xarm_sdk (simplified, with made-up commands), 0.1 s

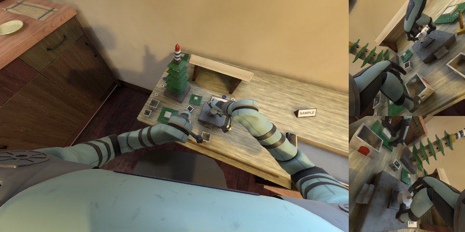R 418 -145 55, 17 -17 -97, 70 71 0, 19, tips 14 18 90, 14 60 92, 5 37 56. L 330 -4 61, 0 0 -100, -99 11 0, 43, tips 13 -1 100, 13 -77 101, 5 -37 62. Base. Head 8 58. Camera 125 9 581, 41 8 -91, 14 -99 -2
right.set_servo_cartesian([418.1, -145.2, 54.9, 180.0, 14.1, 135.5])
right.set_gripper_position(195)
right.move_thumb(13.6, 17.6, 90.2)
right.move_index(13.8, 60.4, 91.7)
right.move_middle(5.3, 37.0, 55.8)
left.set_servo_cartesian([330.1, -4.2, 61.5, -180.0, -0.1, -96.5])
left.set_gripper_position(455)
left.move_thumb(12.9, -1.2, 100.1)
left.move_index(12.8, -77.2, 100.7)
left.move_middle(5.3, -36.7, 62.5)
base.move(0.0, 0.0, 0.0)
head.move(8.1, 57.9)

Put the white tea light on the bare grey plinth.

right.set_servo_cartesian([418.8, -144.9, 51.6, 180.0, 14.1, 135.5])
right.set_gripper_position(162)
right.move_thumb(13.1, 18.8, 89.5)
right.move_index(13.9, 56.7, 90.5)
right.move_middle(5.3, 37.1, 56.1)
left.set_servo_cartesian([330.2, -4.0, 61.4, -180.0, -0.2, -96.5])
left.set_gripper_position(463)
left.move_thumb(13.0, -1.1, 100.0)
left.move_index(12.7, -77.4, 100.6)
base.move(0.0, 0.2, 0.0)
